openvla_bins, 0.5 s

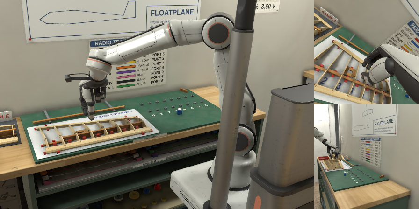R -276 35 1319, -3 91 42, -39 -39 83, 23, tips 21 44 177, 34 88 178, 9 88 178, -14 58 90, -30 55 83. Camera 669, 4 -92 -40

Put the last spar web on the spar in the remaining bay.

188 102 194 126 159 146 42 128 128 128 128 128 128 128 128 128 128 127 130 127 128 129
